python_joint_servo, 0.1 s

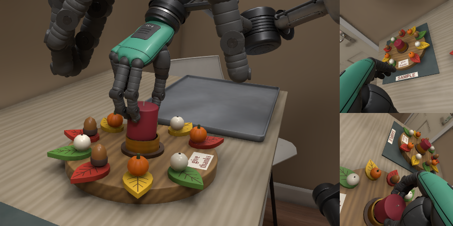R joints 61 36 -54 110 63 -73 3, 485 -22 98, 0 0 -100, 55 83 0, 42, tips 15 18 124, 24 74 125, 6 75 125, -10 43 56, -22 42 51. L joints 58 78 -29 132 71 -87 47, 440 269 232, 0 0 -100, -100 0 0, 96, tips 15 12 123, 21 -106 124, 4 -106 125, -13 -107 122, -28 -104 102. Torso joints 235. Base. Camera 416 530 282, 4 -95 -32, -100 -7 6
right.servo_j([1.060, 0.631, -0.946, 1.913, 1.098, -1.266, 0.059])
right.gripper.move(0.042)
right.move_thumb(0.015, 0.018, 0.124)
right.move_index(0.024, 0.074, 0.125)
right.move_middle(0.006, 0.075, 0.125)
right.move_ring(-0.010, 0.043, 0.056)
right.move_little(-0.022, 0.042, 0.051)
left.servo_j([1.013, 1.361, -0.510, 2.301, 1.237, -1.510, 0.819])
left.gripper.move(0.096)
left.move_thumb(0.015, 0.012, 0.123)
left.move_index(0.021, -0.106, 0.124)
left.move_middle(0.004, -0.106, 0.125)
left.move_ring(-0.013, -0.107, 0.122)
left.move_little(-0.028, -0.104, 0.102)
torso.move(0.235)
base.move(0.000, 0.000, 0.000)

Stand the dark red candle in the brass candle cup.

right.servo_j([1.056, 0.631, -0.948, 1.912, 1.095, -1.262, 0.057])
right.gripper.move(0.027)
right.move_thumb(0.016, 0.035, 0.121)
right.move_index(0.023, 0.065, 0.124)
right.move_middle(0.006, 0.067, 0.123)
